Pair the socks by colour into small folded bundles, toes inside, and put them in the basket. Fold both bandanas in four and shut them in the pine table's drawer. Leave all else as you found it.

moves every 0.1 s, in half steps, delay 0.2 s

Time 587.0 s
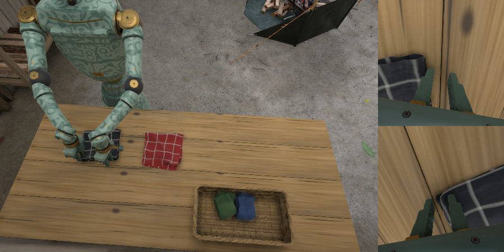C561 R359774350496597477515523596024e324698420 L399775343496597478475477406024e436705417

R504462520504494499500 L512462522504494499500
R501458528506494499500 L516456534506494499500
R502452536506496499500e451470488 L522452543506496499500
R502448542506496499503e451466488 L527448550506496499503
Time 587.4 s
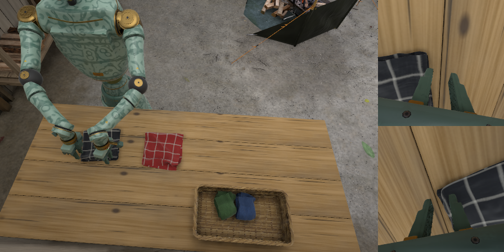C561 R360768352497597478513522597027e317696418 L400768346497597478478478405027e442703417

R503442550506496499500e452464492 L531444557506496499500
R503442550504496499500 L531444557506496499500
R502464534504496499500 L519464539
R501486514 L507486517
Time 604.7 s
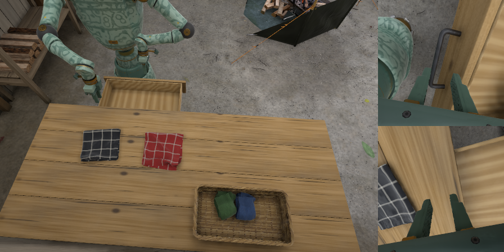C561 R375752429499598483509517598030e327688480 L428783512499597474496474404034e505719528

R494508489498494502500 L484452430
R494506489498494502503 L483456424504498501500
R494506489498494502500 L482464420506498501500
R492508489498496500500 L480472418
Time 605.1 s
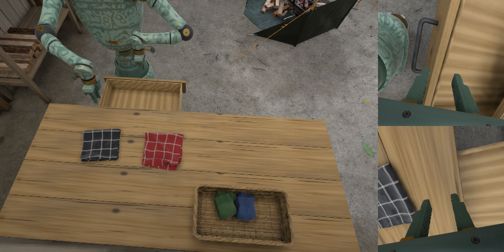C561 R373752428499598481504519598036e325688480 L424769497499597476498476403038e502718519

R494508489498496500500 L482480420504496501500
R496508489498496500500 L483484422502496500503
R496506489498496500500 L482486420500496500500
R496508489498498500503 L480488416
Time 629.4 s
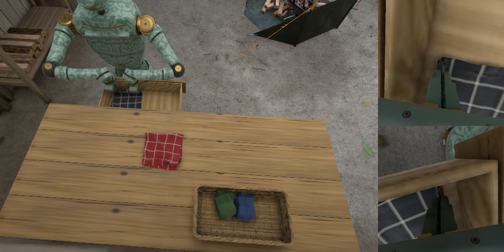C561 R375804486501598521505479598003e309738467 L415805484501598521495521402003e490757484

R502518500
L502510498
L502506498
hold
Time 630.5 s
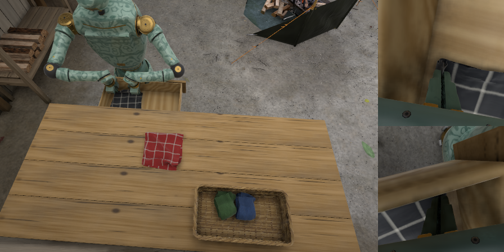C561 R375807487501597524505475597003e308740468 L415807485501597524495524403003e489758485

hold
R502506498 L502508498
R501510496 L501510496
R503510493500500500510 L501512494500500500510
R502508491500500500506 L500510492500500500506
R502506489 L500506492502500502509
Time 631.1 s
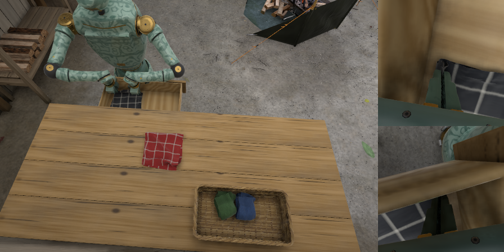C561 R375808487501597525505475597003e308740468 L415808485501597524495524403003e490758485

R502504487500500502508 L500504490
R502504487500500502515 L500506490500500500507
L500506492
R501500494 L501500494
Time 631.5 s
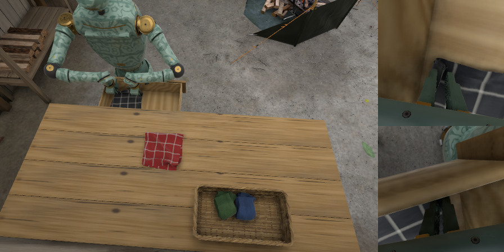C561 R375808485501597524505475597022e309740468 L415808483501597525495525403022e489758485

R501492494498500500500 L503492495
R501478496496500501503 L504482497498500502500
R501466496 L502468500496500501500
R502458498498500500500 L502458498496500501504
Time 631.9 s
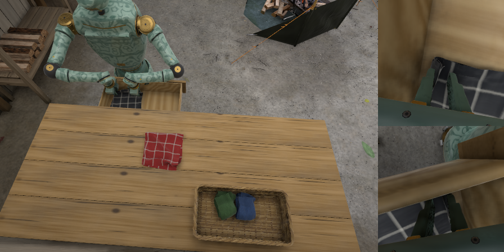C561 R375807484501597524505476597022e308740468 L415807482501597524495524403022e489758484

R499454496498500500500e456464503 L504454497
R501448494494500501503e458460502 L505452495496498501503
R502444487490500500500 L502448489492500502500
R502442481488500500500 L501442484488500502500e465452448
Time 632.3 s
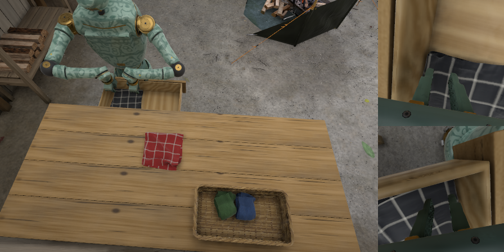C561 R374798485501598522505478597025e308733466 L415798482501598521495521402026e491752481

R501436475486500503500 L502438477488500502500
R500432469486498503504 L500434469488500502504
R499432465486498501500 L501434465488500500500
R499436462486500501500 L501438461486500501500
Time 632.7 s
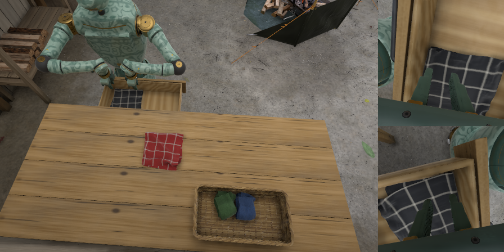C561 R374785482501599513505487599028e308722465 L415785480500599513495513401028e492744477

R498442458486500501500 L500444459486500503500
R499450453486500503504 L499450455486500503503e455442456
R498456447486500503500 L498456447486500503500
R500460439484500501500 L496462440484500503500
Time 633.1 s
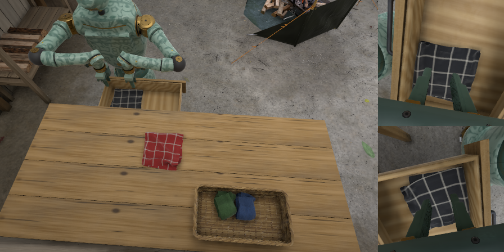C561 R373770475500600502505498600032e307709465 L415771473500600502495502400032e492732473

R499464431484500501500 L497466431484500501500
R499468423484500501500 L497468423484500501503
R499470413484500501500e452490515 L496470415484500501500
R500474406482500501504e454498513 L494476407484500503500
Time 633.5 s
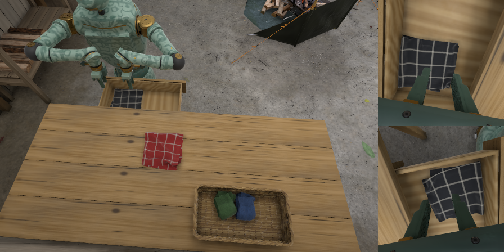C561 R372760461499599490505510599036e307702466 L415761459500599489495489401038e490726471

R499478402482500501500 L495480401482500503500
R501486420486500501500 L496486419486502503500e447484468
R501494455 L498496458492502502500
hold
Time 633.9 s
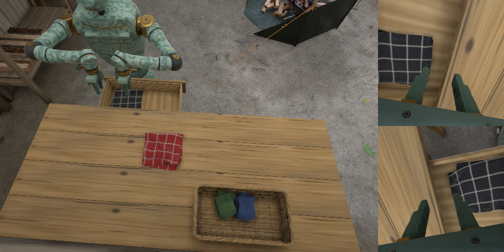C561 R371755445499598479504521598040e307702466 L414755443499598479496479402038e487726469

L499504496
hold
hold
hold
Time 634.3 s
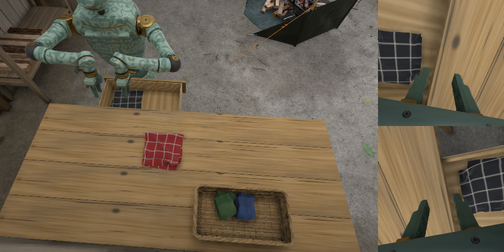C561 R371754440499597476504524597040e308703466 L414754438499597476495476403038e485728468

hold
B500505500
B500514500
B500526500
B499536500
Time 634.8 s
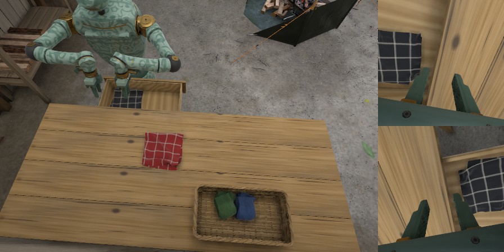C561 R372754440499597476504524597040e310703466 L414754438499597476495476403038e488728468

L493498504500500500500 B499545500
B499552500
B498557498
B498563500
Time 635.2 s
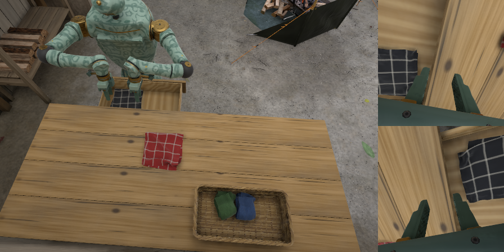C561 R390755438498597476504524597040e322702466 L432755436498597477496476403038e502724464

B498566502
B499568501
B499565500
B499563500
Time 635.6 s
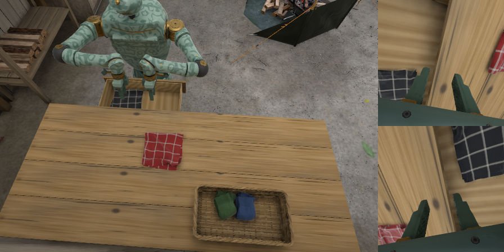C561 R412755438499597476504524597040e341702466 L454755436498597476495476403038e522724464

B499558500
B498553500
B498557486
B500555477
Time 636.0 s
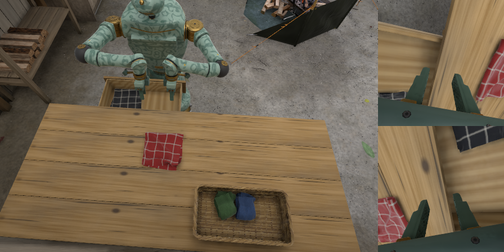C561 R442753438498597476501524597040e367702463 L484754437497597476498476403038e547724464

B501534495
B501516502
hold
hold
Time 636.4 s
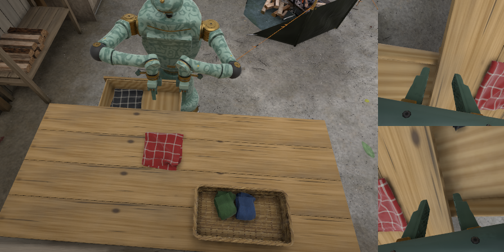C561 R456754437498597476505524597040e381705466 L498755435498597476495476403038e561723460

hold
hold
hold
hold
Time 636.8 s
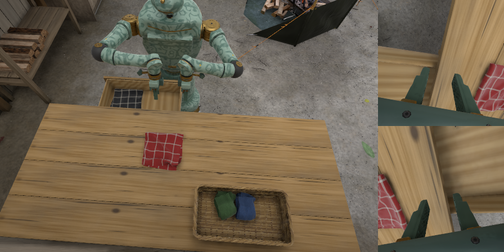C561 R456754437498597476504524597040e382704466 L499754435498597476495476403038e562723460

hold
hold
hold
hold
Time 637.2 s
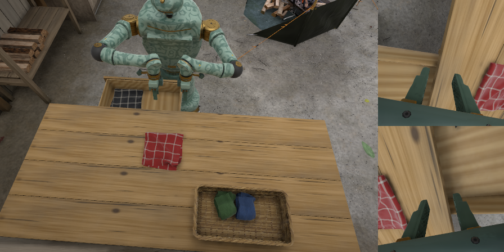C561 R455754437498597476504524597040e381705466 L498754435498597476495476403038e560724460

R490514467 L490512467
R486524438 L484520438
R485530421 L480528420
R487526421 L482528418
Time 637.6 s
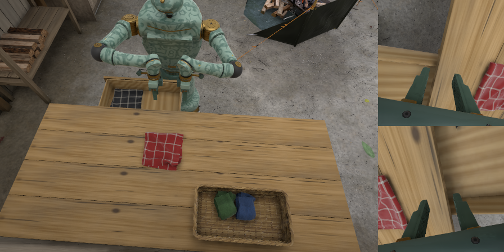C561 R454755433498597476504524597040e381708465 L497756432498597476495476403038e557726459

R487526423 L484524420e493538503
R487528423 L482526420e489536504
R487528423 L482526418e486530503
R489526423 L482526418e482524501
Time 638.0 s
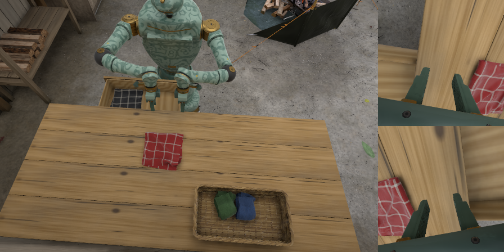C561 R452760419498597476504524597040e384712464 L494760418498597477495477403038e551731458

R487526421 L482528418e480520500
R488526419 L482526416
R489528421 L481526414
R490526427 L480526418
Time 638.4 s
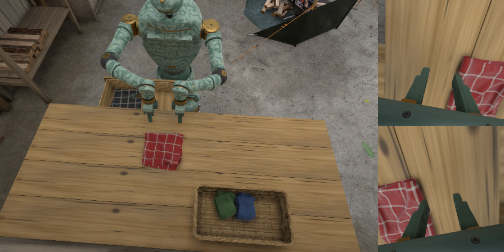C561 R449764404499597476504524597040e390718462 L491765402499597477495477403038e539735456

R493516453 L485518446
L493508473
R499502494
R499504496
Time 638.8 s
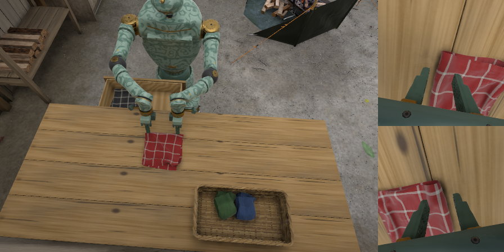C561 R447769390499597476504524597040e401721460 L488769388499597477495477403038e527733455

hold
L494504491500498500500
R497504496
R495504497
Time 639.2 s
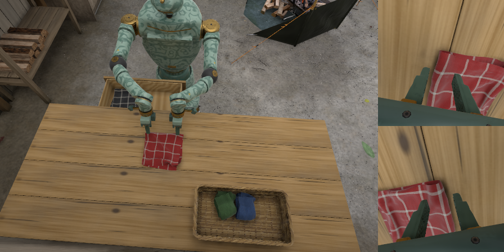C561 R447769390499597476504524597040e401721460 L488769388498597476495476403038e527733455

hold
hold
hold
R496510489502502500500 L487512484502500500500
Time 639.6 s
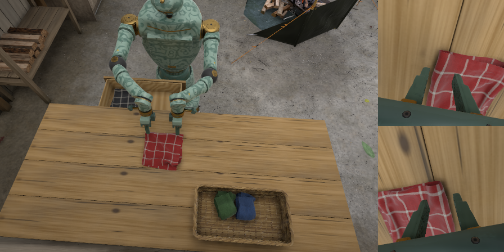C561 R447769390499597476504524597040e400721460 L488769388499597476496476403038e527733455

R495516483504502499500 L478518480506500499500
R494522481506500499500 L473522477508500500500
R495522483506498499497 L475522478506500501500
R497522486506500499500 L482522481506500501500
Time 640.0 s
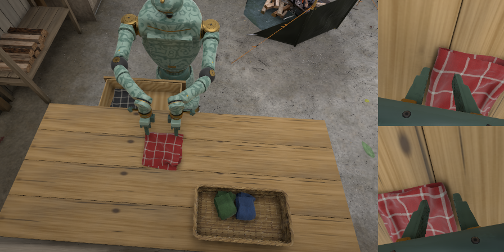C561 R446771388499598478505522597040e404721460 L485771387499598479495479402038e521731455

R498522490504500501500 L484522483506500501500
R498526492504500501500 L489526484506500501500
R497528493506500499500 L491530485506500499500
R498526492506500499500 L493528483506500499500
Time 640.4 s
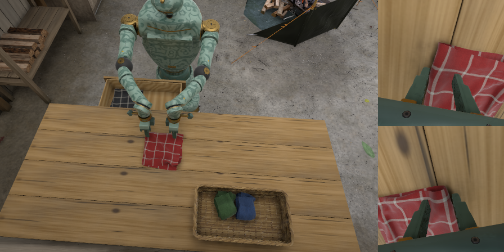C561 R446774387499598481505519598037e409722460 L483775385499598482495482402038e515728455

R500520492506500499497 L490522482506500501496
R501514494
R501508494500500500497 L492508481502500500496
R498506490 L492508481500500500500
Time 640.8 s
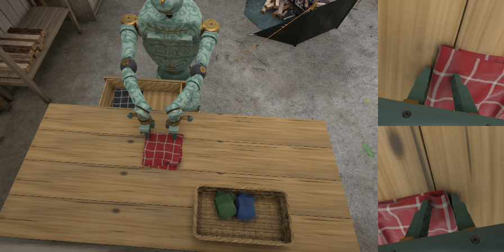C561 R446778387499599485505515599034e414724460 L483779386499599486495486401034e510726456

R498506490500500500496 L490506480500500500496
hold
R500504492500500500496 L490506480500500500496
hold
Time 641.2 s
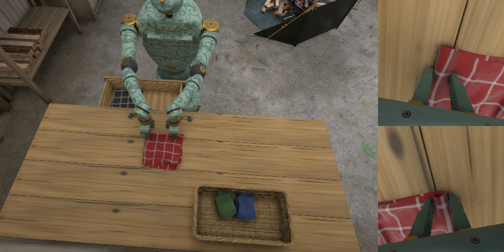C561 R446779386499599484505516599027e415724460 L484779385499599486495486401027e509726456

R500504492500500500497 L490506480502500500497
L490506480
R498506490500500500496 L490506480500500502496
L491506477
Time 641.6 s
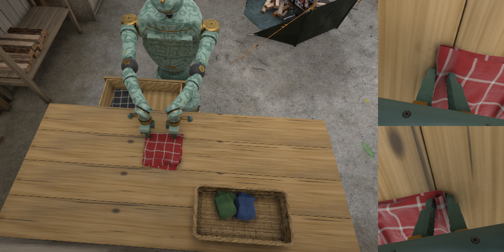C561 R446779386499599484505516599020e416724460 L483779385499599486495486401020e508725456

R502504489500500500492 L493506477500500500492
R500504490500500500492 L489504476500500500492
R498506488500500500495 L489508476500500500495
R500506488500500498495
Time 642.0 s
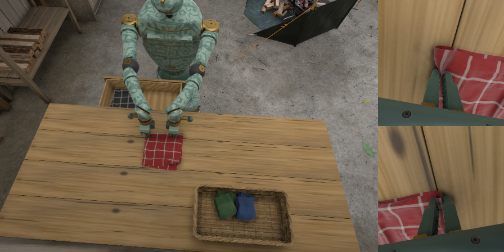C561 R446779386499599484505516599010e418723461 L483779385499599485495485401007e508725456

R500504488500500498495
hold
hold
hold
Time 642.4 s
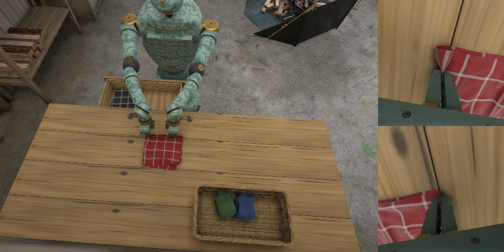C561 R446778385500599483505517598004e418723461 L483778384499599485495484401004e507724456

R497490496500500502500 L492494481502500500500
R498470498498500502490 L493472485500500500500
R494458503496500501500 L494458489496500499500
R495454507496500499500 L495452493494500499500
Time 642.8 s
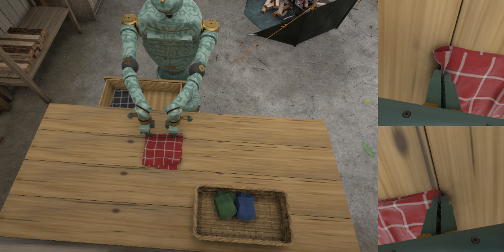C561 R446776385499598483505517598003e417723460 L483777384499599485495485401003e508724456

R495454507496500499500 L495454497494500499500
R495452505494500499500 L495454497494500499500
R495452507494500501500e484460501 L494452499492500502500
R493450507496500501500e490456502 L492450502492500502500
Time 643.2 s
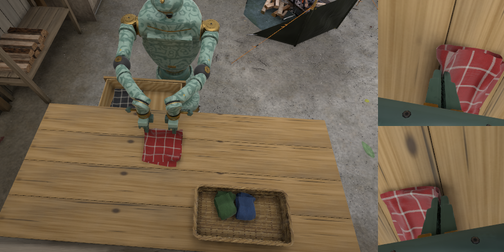C561 R445764388499598478505522597003e404719460 L483764386499598479495479402003e517726455

R494448509494500501500 L494448503492500500500
R494446509492500500500 L494446503494500499500
R492440510492500500500 L493438503492500500500
R490432512492500500500 L491432508492500500500
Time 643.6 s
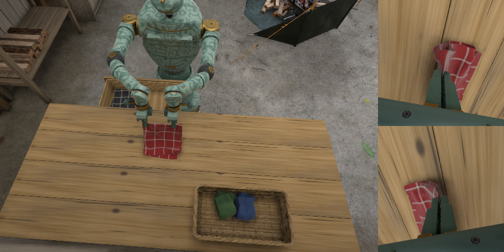C561 R445753390499596473505527596003e397713460 L483753388498596473495473404003e521724454

R491432514492500502500 L492432510492500500500e556474495
R491436516492500502500 L490434510492500500500
R489440516490500502500 L490440512492500500500
R487446519490502500500 L489446516492500500500
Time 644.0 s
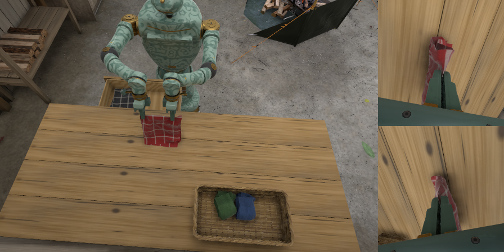C561 R443738394498594467504534594003e392706462 L482738392498594466495466406003e524718453

R488454521492502500500 L489454518492500500500
R489464525492500500500 L490464520492500500500
R487474529494500501500 L489472527492500502500
R485480536496500501500 L486480533
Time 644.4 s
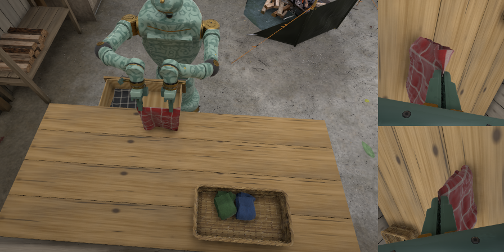C561 R442727399498591460505540591003e385700465 L480727397498591460495460409003e527713453

R484484544496500501500 L486484542496500499500
R482488552496500501500 L483486548
R481490557496500501500 L482488554498498500500
R482492554 L484490554498498500500e561472508
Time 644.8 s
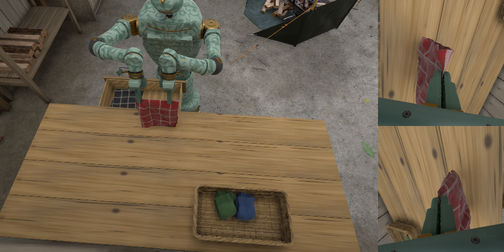C561 R440723407498590456504544590003e379698467 L478723406498590456495456410003e530711453

R484496552498500500500 L486494552496500499500
R485500550498500500500 L485500548
R485508548 L486506545
R487514547504500499500 L488514545504500499500
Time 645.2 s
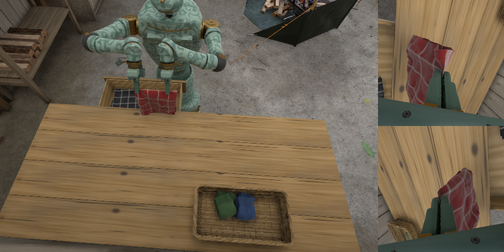C561 R437720420498588453504547588003e371695473 L475721418498588453495453412003e534706454

R489524547506500499500 L490522545506500501500
R488532545508500500500 L490528545508500500500
R490536541 L490534541508500498500
R491540536506500499500 L491540536e544502506
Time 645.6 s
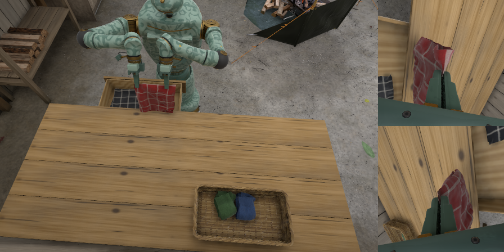C561 R435723430498589455504545589003e365693477 L474724428497589454495454411003e536702455

R493542528506500499500 L493540526506498499500e544510504
R493542518508500500500 L495540515508498498500e545512503
R495540507 L495540505508500498500e541518502
R496540501506500499500 L496538499506500499500
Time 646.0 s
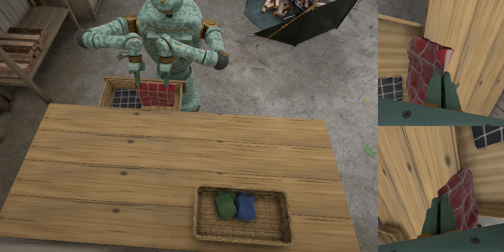C561 R434730438498591458504542591003e361695479 L472731436498591458496458410003e537703455

R497540496506502499500 L497538496506500499500
R497542494506500499500 L497540494506500499500
R497544494506500501500 L497542494506500501500
R497544494506500499500 L497544493
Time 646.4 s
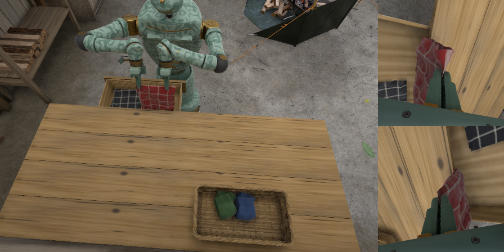C561 R434738439498592461505539592003e360699478 L472738437498592461495461408003e537708454

R498546492506500499500 L498544492506500499500
R497544493 L496542491
R497530493 L496528491504498499500
R497514494502500500500 L497514494
